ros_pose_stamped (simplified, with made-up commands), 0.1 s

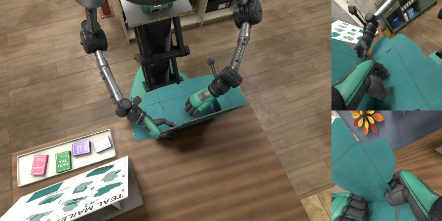R 505 -85 853, 9 93 -37, 99 -10 -1, 0, tips 16 45 120, 22 61 124, 4 59 123, -12 59 122, -28 61 109. L 428 35 818, 0 1 -100, -9 100 1, 30, tips 15 -24 125, 21 -70 125, 4 -69 125, -12 -70 122, -28 -72 109. Base. Camera 700 -198 1598, -35 12 -93, 31 95 1
right_pose: {position: {x: 0.5052, y: -0.0849, z: 0.8535}, orientation: {x: -0.616, y: -0.551, z: -0.413, w: 0.382}}
right_gripper: {position: 0.0000}
right_thumb: {thumb_x: 0.0165, thumb_y: 0.0454, thumb_z: 0.1200}
right_index: {index_x: 0.0217, index_y: 0.0605, index_z: 0.1241}
right_middle: {middle_x: 0.0039, middle_y: 0.0593, middle_z: 0.1231}
right_ring: {ring_x: -0.0124, ring_y: 0.0593, ring_z: 0.1216}
right_little: {little_x: -0.0279, little_y: 0.0612, little_z: 0.1093}
left_pose: {position: {x: 0.4281, y: 0.0348, z: 0.8175}, orientation: {x: 0.047, y: -0.999, z: -0.006, w: 0.002}}
left_gripper: {position: 0.0300}
left_thumb: {thumb_x: 0.0152, thumb_y: -0.0242, thumb_z: 0.1247}
left_index: {index_x: 0.0206, index_y: -0.0697, index_z: 0.1251}
left_middle: {middle_x: 0.0039, middle_y: -0.0689, middle_z: 0.1252}
left_ring: {ring_x: -0.0124, ring_y: -0.0704, ring_z: 0.1220}
left_little: {little_x: -0.0277, little_y: -0.0723, little_z: 0.1092}
base: {forward: 0.0000, left: 0.0000, turn_left: 0.000}

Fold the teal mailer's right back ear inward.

right_pose: {position: {x: 0.5061, y: -0.0830, z: 0.8522}, orientation: {x: -0.615, y: -0.553, z: -0.412, w: 0.383}}
right_thumb: {thumb_x: 0.0170, thumb_y: 0.0598, thumb_z: 0.1135}
right_index: {index_x: 0.0202, index_y: 0.0445, index_z: 0.1181}
right_middle: {middle_x: 0.0042, middle_y: 0.0538, middle_z: 0.1208}
right_ring: {ring_x: -0.0124, ring_y: 0.0575, ring_z: 0.1217}
right_little: {little_x: -0.0279, little_y: 0.0594, little_z: 0.1093}
left_pose: {position: {x: 0.4290, y: 0.0382, z: 0.8078}, orientation: {x: 0.051, y: -0.999, z: -0.015, w: 0.002}}
left_gripper: {position: 0.0324}
left_thumb: {thumb_x: 0.0151, thumb_y: -0.0250, thumb_z: 0.1248}
left_index: {index_x: 0.0197, index_y: -0.0751, index_z: 0.1266}
left_middle: {middle_x: 0.0033, middle_y: -0.0691, middle_z: 0.1260}
left_little: {little_x: -0.0277, little_y: -0.0722, little_z: 0.1092}
base: {forward: 0.0000, left: 0.0001, turn_left: 0.000}
